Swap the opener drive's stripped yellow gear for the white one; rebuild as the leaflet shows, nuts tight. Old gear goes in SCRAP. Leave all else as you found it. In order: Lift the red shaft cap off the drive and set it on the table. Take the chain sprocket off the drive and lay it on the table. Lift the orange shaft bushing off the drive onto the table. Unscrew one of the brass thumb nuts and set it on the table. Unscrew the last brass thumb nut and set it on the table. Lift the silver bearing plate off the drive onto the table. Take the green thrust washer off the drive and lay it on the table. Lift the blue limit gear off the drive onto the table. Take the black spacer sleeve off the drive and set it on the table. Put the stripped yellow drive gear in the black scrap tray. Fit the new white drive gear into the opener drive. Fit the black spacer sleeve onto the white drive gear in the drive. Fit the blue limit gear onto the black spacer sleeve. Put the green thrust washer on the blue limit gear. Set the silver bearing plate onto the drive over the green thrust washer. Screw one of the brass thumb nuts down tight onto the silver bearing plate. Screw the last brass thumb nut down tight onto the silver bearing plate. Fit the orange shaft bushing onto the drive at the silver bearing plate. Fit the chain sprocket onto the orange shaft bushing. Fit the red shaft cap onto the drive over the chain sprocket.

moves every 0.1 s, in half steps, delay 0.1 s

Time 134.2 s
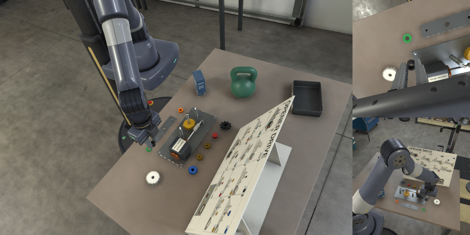C550 R443681376500600501559499581018e436560432

R480568485
R492548497
R500528500
R502514500
hold
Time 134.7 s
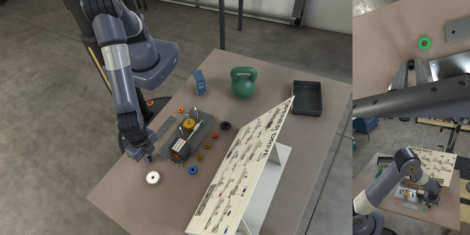C550 R438696371500600500559500581018e434570422

R500502502500500500511
hold
hold
hold
hold
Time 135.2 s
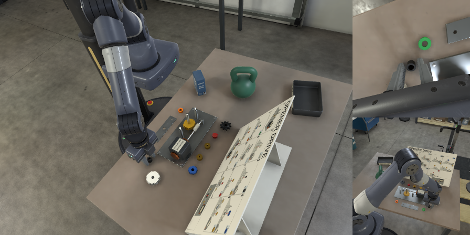C550 R438697371500600500559500581029e434571421

hold
R502482500
R502462502498500500527
R509438509496500498500
R520420519497500494500
R540418535495500491500
